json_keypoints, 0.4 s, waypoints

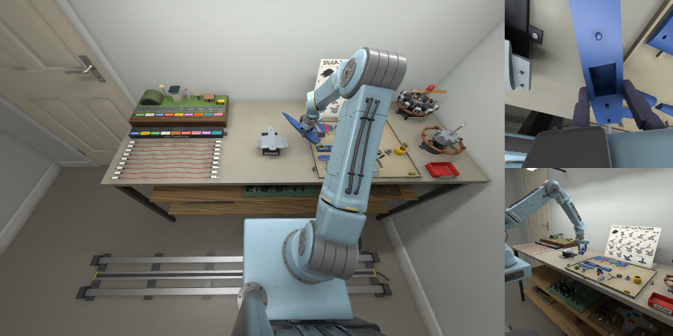R 601 -83 92, 0 0 -100, 60 -80 0, 43. Base. Camera 9 184 722, 53 0 -85, -1 -100 0
{"arm": {"points": [601.5, -83.5, 211.8, 582.5, -58.1, 91.9, 620.4, -108.1, 91.7]}, "base": [0.0, 0.0, 0.000]}

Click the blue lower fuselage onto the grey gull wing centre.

{"arm": {"points": [596.8, 37.1, 229.3, 591.0, 63.6, 109.4, 602.5, 11.3, 109.2]}}
